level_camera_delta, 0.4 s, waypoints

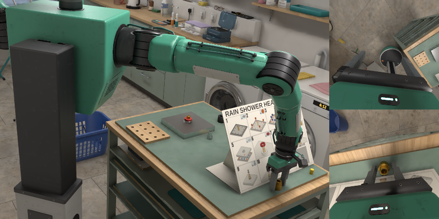R 471 807 1206, 0 100 0, -83 0 -56, 45. L -407 431 1856, 0 100 0, 96 0 -27, 110. Base. Camera 837, 3 41 91, 100 -7 0

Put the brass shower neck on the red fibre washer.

R500498500500500500480 L501501501 B500500500
